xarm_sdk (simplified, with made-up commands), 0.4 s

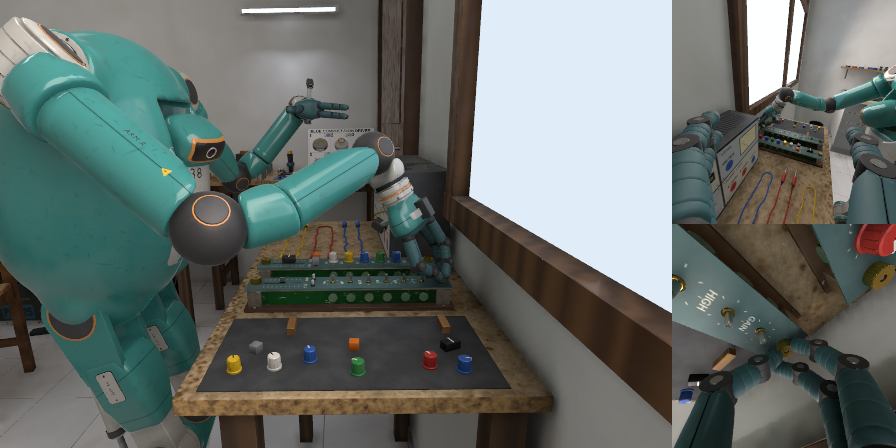R 596 -154 57, 50 -9 -86, 59 77 26, 0, tips 0 -10 143, 12 14 146, -12 -4 141. L 368 293 339, 29 -96 -7, -96 -29 4, 126, tips 0 75 145, 12 -74 147, -12 -74 147. Base. Camera 425 -809 314, -1 97 -25, 100 1 -2
right.set_servo_cartesian([595.9, -153.9, 57.4, 163.3, 25.6, 135.2])
right.set_gripper_position(0)
right.move_thumb(0.0, -10.0, 142.8)
right.move_index(11.5, 14.3, 145.8)
right.move_middle(-11.5, -4.1, 141.1)
left.set_servo_cartesian([367.9, 293.3, 339.3, 148.2, -85.2, -41.4])
left.set_gripper_position(850)
left.move_thumb(0.0, 75.2, 145.4)
left.move_index(11.5, -74.1, 146.5)
left.move_middle(-11.5, -74.1, 146.5)
base.move(0.0, 0.0, 0.0)

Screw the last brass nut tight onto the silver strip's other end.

right.set_servo_cartesian([593.6, -151.7, 57.3, 163.4, 25.3, 135.8])
right.move_thumb(0.0, 1.6, 137.7)
right.move_index(11.5, 1.4, 141.3)
right.move_middle(-11.5, -8.1, 139.1)
left.set_servo_cartesian([368.2, 293.0, 339.4, 148.0, -85.2, -41.2])
